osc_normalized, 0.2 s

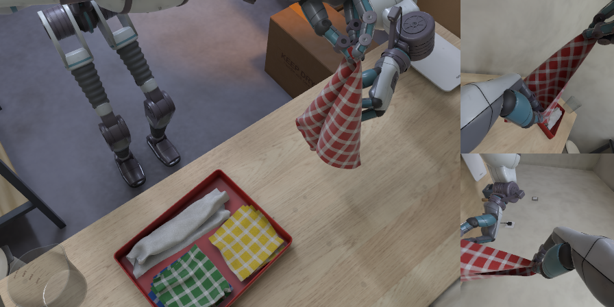R 791 215 1297, 89 -17 -43, 29 93 24, 0, tips 21 55 153, 31 67 156, 4 59 154. L 764 250 1078, -42 -81 -41, -89 46 0, 0, tips 21 -48 154, 31 -61 154, 6 -59 154. Base. Camera 1067 -233 1790, -41 29 -87, 58 81 0

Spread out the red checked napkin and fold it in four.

[0.000, 0.000, 0.000, 0.000, 0.000, 0.000, 1.00, 0.000, 0.000, 0.000, 0.000, 0.000, 0.000, 0.000, 0.000, 0.000, 0.000, 0.000, 0.000, 0.000, 0.000, 0.000, 0.99, 0.000, 0.000, 0.000, 0.000, 0.000, 0.000, 0.000, 0.000, 0.000, 0.000, 0.000, 0.000]
